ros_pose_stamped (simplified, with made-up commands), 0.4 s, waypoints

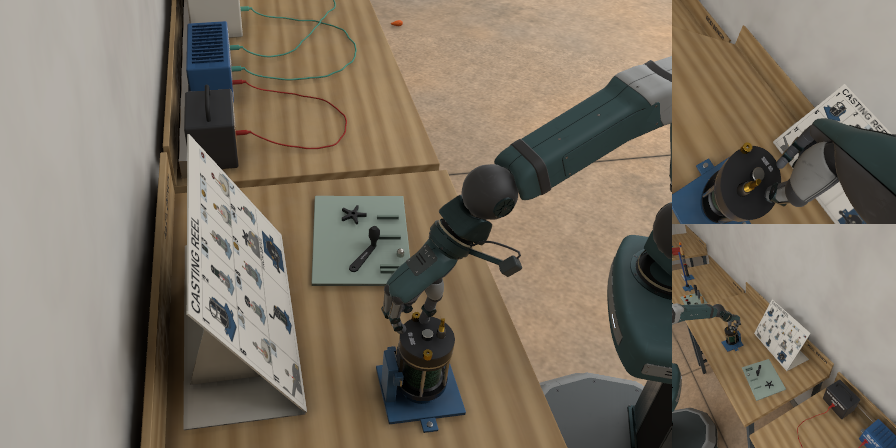R 503 332 153, 0 0 -100, 82 58 0, 16, tips 11 21 126, 16 61 125, 7 44 74. Base. Camera 457 1038 969, 17 -73 -66, -97 -22 0
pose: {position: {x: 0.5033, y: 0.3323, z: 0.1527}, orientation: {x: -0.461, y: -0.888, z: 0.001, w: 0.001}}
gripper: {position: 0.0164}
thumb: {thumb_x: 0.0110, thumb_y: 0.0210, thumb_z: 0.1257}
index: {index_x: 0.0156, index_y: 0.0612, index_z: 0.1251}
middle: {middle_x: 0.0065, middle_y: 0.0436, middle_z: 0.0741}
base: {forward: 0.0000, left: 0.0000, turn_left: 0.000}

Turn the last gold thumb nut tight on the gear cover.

pose: {position: {x: 0.4834, y: 0.2937, z: 0.1529}, orientation: {x: -0.461, y: -0.888, z: -0.002, w: 0.001}}
gripper: {position: 0.0045}
thumb: {thumb_x: 0.0160, thumb_y: 0.0333, thumb_z: 0.1239}
index: {index_x: 0.0153, index_y: 0.0612, index_z: 0.1253}
middle: {middle_x: 0.0066, middle_y: 0.0435, middle_z: 0.0729}
base: {forward: 0.0002, left: 0.0000, turn_left: 0.003}
